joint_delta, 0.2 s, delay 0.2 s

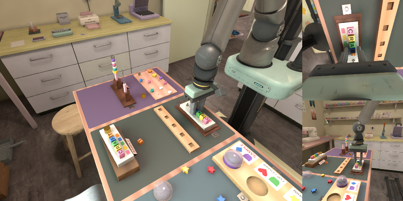R joints -5 33 7 117 -8 30 -71, 481 89 43, 0 0 -100, 100 -1 0, 27. Torso joints 490. Camera 859 415 495, -36 -67 -65, -87 49 -2

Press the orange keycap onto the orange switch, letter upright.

R504487504497502517496500
